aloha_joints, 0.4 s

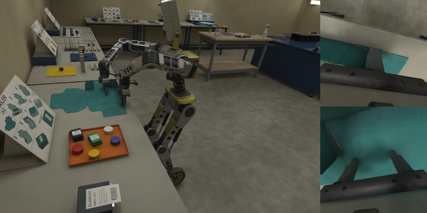R joints 93 34 -112 85 94 -70 51, 497 -175 15, 0 0 -100, 1 100 0, 80. L joints 110 14 -129 101 -74 54 -106, 408 54 26, 0 0 -100, 1 100 0, 0. Torso joints 407. Base. Camera 705 1223 708, -38 -78 -50, -92 39 9
[1.914, 0.240, -2.253, 1.758, -1.292, 0.948, -1.845, 0.00, 1.624, 0.585, -1.947, 1.481, 1.649, -1.230, 0.889, 0.72, 0.407, 0.000, 0.000, 0.000]

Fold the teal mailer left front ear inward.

[1.907, 0.233, -2.250, 1.739, -1.286, 0.953, -1.855, 0.00, 1.602, 0.575, -1.956, 1.463, 1.641, -1.212, 0.884, 0.73, 0.406, 0.000, 0.000, 0.000]
